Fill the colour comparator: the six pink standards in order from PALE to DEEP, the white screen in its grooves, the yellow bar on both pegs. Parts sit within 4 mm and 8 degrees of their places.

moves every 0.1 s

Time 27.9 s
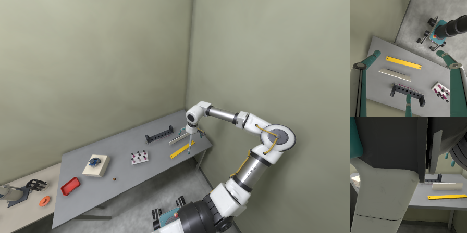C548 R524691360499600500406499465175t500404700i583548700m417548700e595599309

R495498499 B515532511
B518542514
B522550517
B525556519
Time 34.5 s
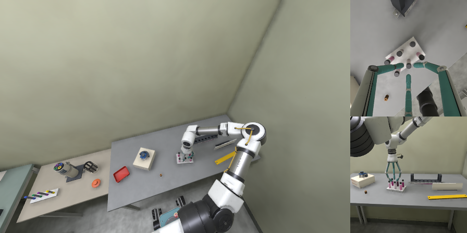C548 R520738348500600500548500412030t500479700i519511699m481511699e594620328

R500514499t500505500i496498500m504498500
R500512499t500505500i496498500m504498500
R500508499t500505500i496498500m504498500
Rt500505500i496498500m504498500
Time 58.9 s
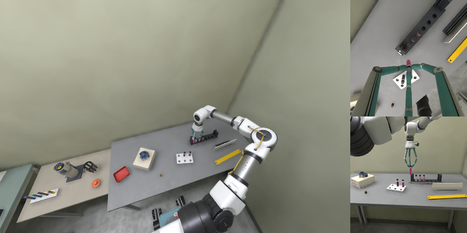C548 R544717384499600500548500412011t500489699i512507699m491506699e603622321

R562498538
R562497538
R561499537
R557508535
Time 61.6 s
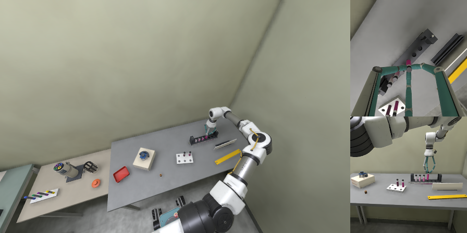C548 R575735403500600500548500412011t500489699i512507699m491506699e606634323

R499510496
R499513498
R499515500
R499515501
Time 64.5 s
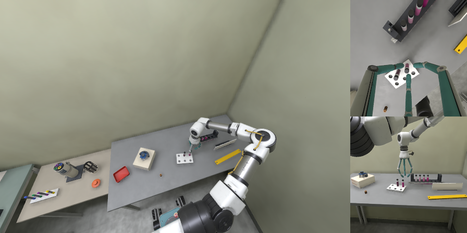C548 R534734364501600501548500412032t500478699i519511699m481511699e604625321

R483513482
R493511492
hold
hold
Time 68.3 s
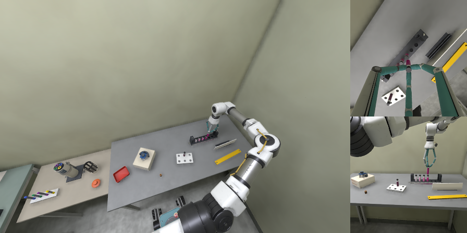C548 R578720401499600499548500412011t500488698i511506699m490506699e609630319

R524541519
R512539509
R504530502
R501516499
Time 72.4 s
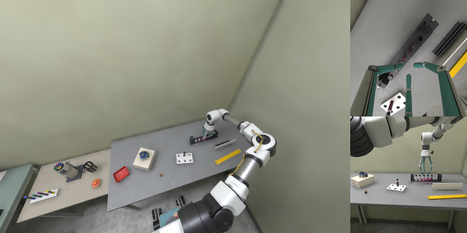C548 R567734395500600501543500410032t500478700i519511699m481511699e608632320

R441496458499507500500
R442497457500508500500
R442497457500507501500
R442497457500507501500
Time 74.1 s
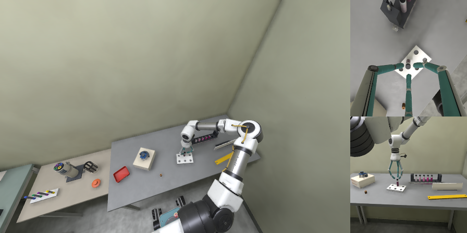C548 R520738361500600500525500403032t500478700i519511699m481511699e590619330

hold
R499499499
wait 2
R499505500t500505500i496498500m504497500
R499511500
R499514500t500505500m504497500
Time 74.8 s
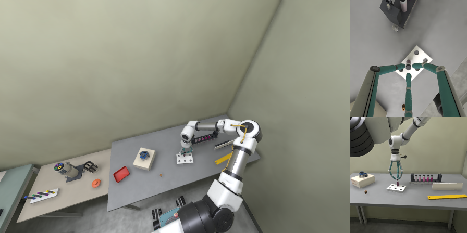C548 R519740361500600500525500403023t500482700i516509699m484509699e589619331

R499513500t500505500i496498500m504498500
Rt500505500m504498500
Rt500505500i497498500m504498500
Rt500505500i497498500m504498500
Rt500501500i500501500m501500500
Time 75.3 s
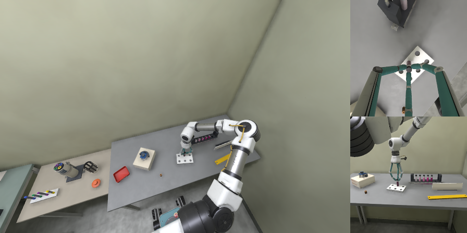C548 R519742361500600500525500403014t500488700i513507699m488507700e588621332

R500494498t500506497i492496497m508495496
R500488499t500512495i484491494m516490493
R502477500t500516493i479487491m521487490
R508469504t500515494i480488491m520488491
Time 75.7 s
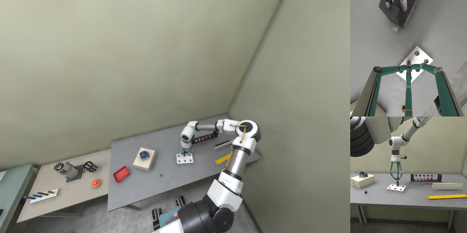C548 R520740361500600500525500403011t500490699i512507699m489506699e589620331

R522466513e528502481
R537469523t500511496i484490493m517490493
R549475531t500509497i487492494m514492494
R556479535
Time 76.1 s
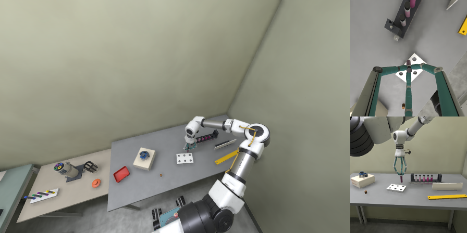C548 R529730368500600500525500403011t500490698i512507699m489506699e598620325

R558481537i487492495
R558481537
R558481537e521515486
R557481537e517514489
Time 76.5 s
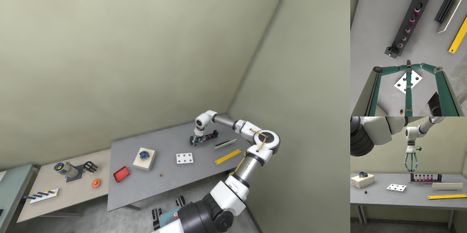C548 R547725380499600500525500403012t500490698i512507699m489507699e607625318

R558481537e514515492
R558482536
R558482536
R558482536
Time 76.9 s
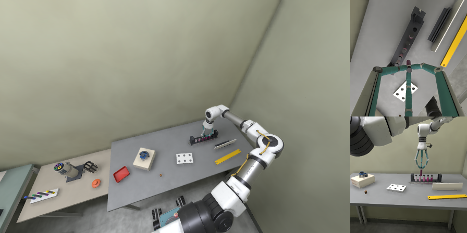C548 R565719391499600500525500403012t500490698i512507699m489507699e610628316

R558484537
R557489536
R553505534
R546523529
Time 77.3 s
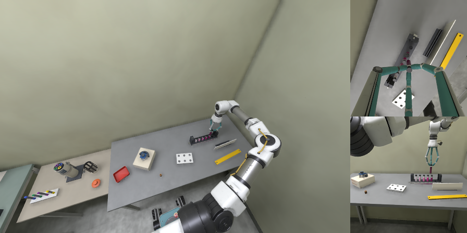C548 R583716403499600500525500403012t500490698i512507699m489507699e609629318

R533539521
R521546512
R510540505i484492494m516492494
R504529500
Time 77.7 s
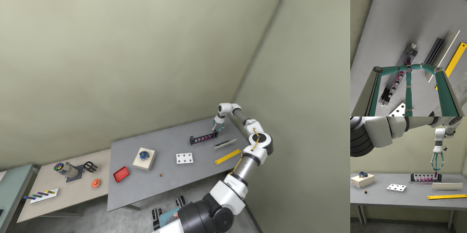C548 R592730409500600500525500403011t500490698i512507699m489507699e606634322

R500516498
R499507498t500509497i486492494m515493494
hold
hold
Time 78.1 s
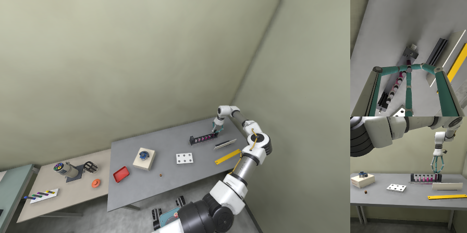C548 R593734409500600500525500403012t500490698i512507699m489507699e606636323

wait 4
R499497497
hold
hold
R499498498
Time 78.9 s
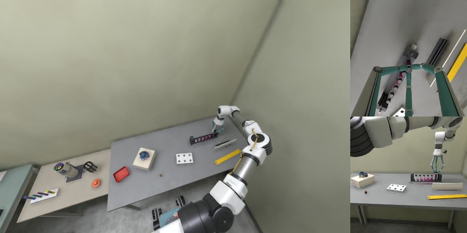C548 R592734409500600500525500403012t500490698i512507699m489507699e606636323

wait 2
R499501497
R499504497
R499508497e500510503
R499511498
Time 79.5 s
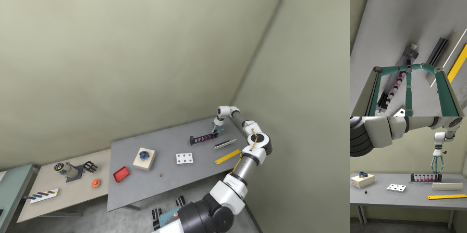C548 R592735409500600500525500403012t500490698i512507699m489507699e606636323

R499513498
R499515499
R499514499t500508498i485493494
R499512499
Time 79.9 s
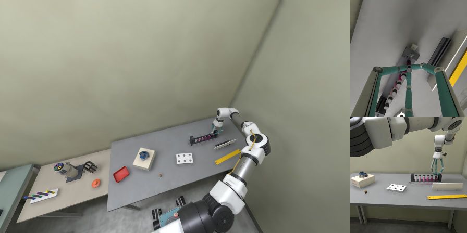C548 R592739409500600500525500403012t500490698i512507699m489507699e606638324

R499507499
hold
hold
hold
R499499498t500506498i489494496m511494496
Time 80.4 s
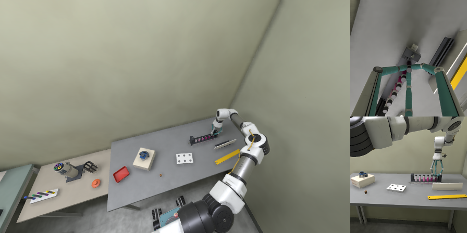C548 R592742409500600500525500403012t500490699i512507699m489507699e605639324

R499500498t500502500i496498499m504498499
Rt500499500i501500500m500501500
R499498498t500499500i501501500m499501500e496499504
R499493498t500498500i501501500m499501500e495495504
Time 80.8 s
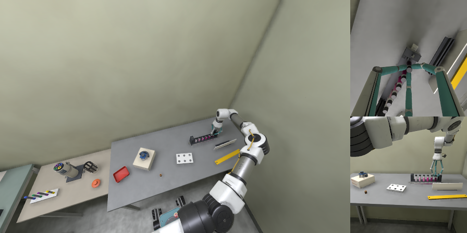C548 R592743409500600500525500403015t500488699i513508699m488508699e605639325

R500486497500501500500t500498500i502501500m498501500
R505479492500505500500t500494500i504502500m496502500
R512475486500511500500t500494500
R520479480500517500500i502501500
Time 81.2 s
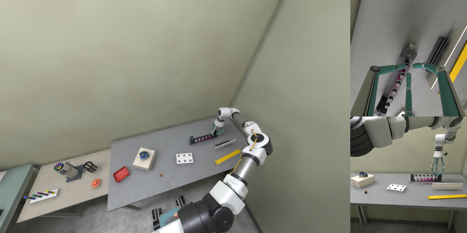C548 R595737407500600500519500402025t500481699i517510699m484510699e607636322

R523486477500522500500t500498500
R523494477500524500500m499500500
R522497478499526500500
R521499479499526500500
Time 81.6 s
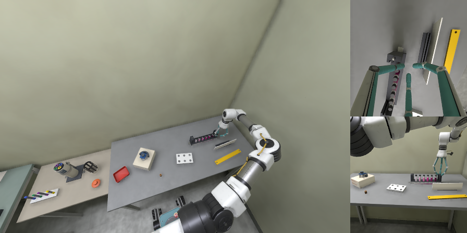C548 R601735402500600500496500400027t500480699i517510699m483510699e613636315

R521499479500526500500
R521500478500526499500
R521500478500526499500
R521501477499526500500e517519480
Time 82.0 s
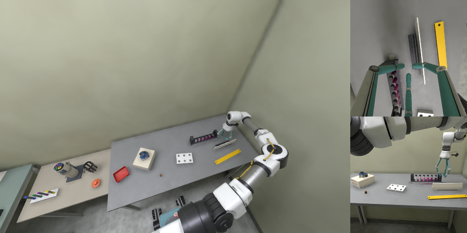C548 R609735395500600500465500406027t500480699i517510699m483510699e618638309

R522503477500525500500e518524479
R521507478500523500500e517527479
R520511479500520500500
R516514481499516500500e511526484
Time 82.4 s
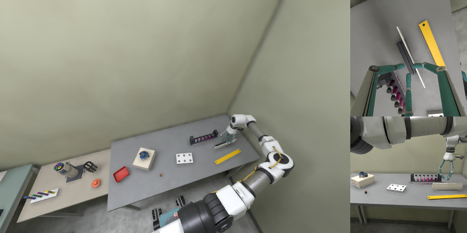C548 R615737390500600501445500417027t500480699i517510699m483510699e624646301

R510517486499511500500e505514493
R505516491
hold
hold
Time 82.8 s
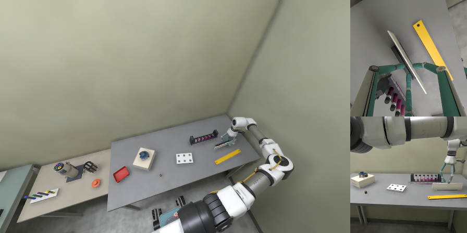C548 R617743387500600500437499422027t500480699i517510699m483510699e625650299

R499500496
hold
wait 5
R500497496
hold
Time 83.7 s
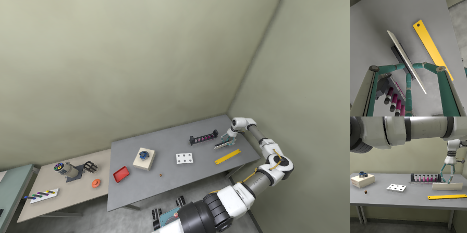C548 R617744387500600500437500422027t500480699i517510699m483510699e625650299

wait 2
R499498496
hold
Rt500501500m501500500
R500503495t500505500i497498500m504498500
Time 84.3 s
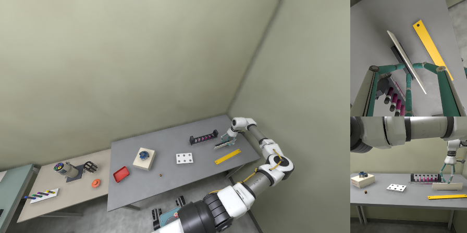C548 R617744387500600500437500422026t500481699i517510699m483510699e626650299

R501510495
R501514495t500505500i497498500m504497500
R501514495t500505500i497498500m504497500
R500509495t500505500i497498500m504498500
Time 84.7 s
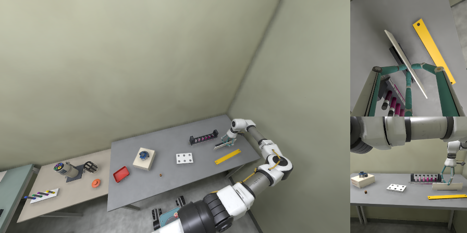C548 R618748386500600499437499422013t500488699i513507699m489506699e625651299

Rt500505500i497498500m504498500
Rt500505500i497498500m504498500
Rt500505500i497498500m504498500
Rt500505500i497498500m504498500
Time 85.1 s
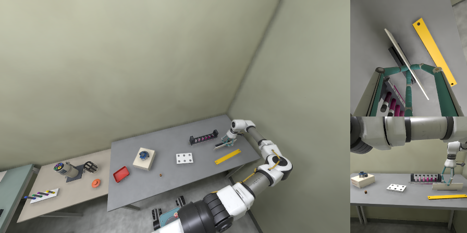C548 R618749386500600500437500422004t500494700i510506699m493504699e626652299

Rt500499500i501501500m504498500
Rt500502499i499499499m501499499
Rt500508496i490494496m509494495
R499497496t500516494i481489492m517490491
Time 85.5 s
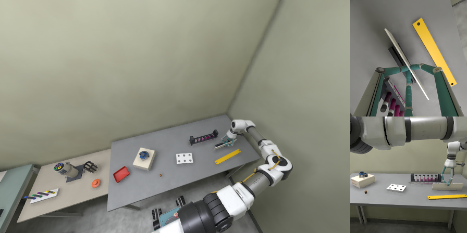C548 R618749386500600500437500422001t500495699i509505699m495503699e626652299

R499495496t500518492i477487490m522487489
R499490497
R499484497i479488490e500495498
R497472498e498483501
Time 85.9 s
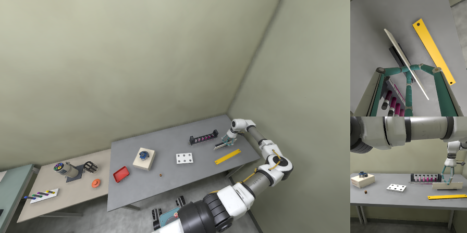C548 R618747386500600500437500422000t500497698i508505699m496503698e626651299

R493459499e497475501
R482451505500501500500e493472507
R467451512500502501500e486467516
R452457519499503502500e478465526
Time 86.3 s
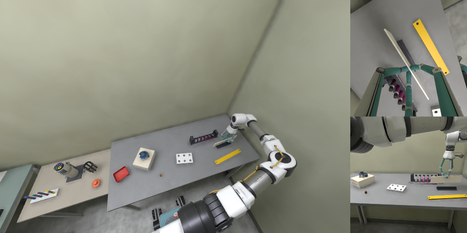C548 R612733389499600500436500423000t500497698i508505699m496503698e624642301

R442465524499503502500
R436470526499503502500
R434473527499503502500
R434474527500503503500
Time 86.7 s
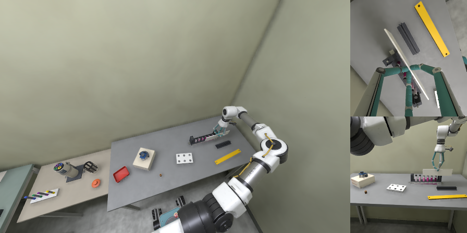C548 R593724397498600498433497425000t500497698i508505699m496503698e614630311

R434475527500503503500
R437481526
R442488524500502502500
R456499518
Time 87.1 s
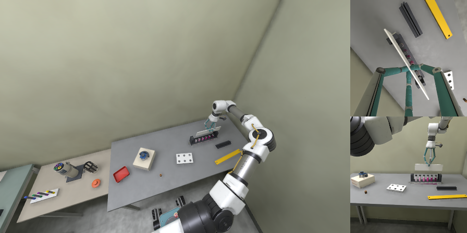C548 R574718406496600498432496427000t500497698i508505699m496503698e602623322

R474507510
R489511503
R497509499
R499505498
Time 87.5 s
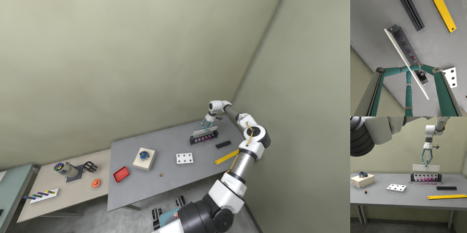C548 R570722408495600498431495427000t500497698i508505699m496503698e598623326

hold
hold
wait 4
R499499499
hold
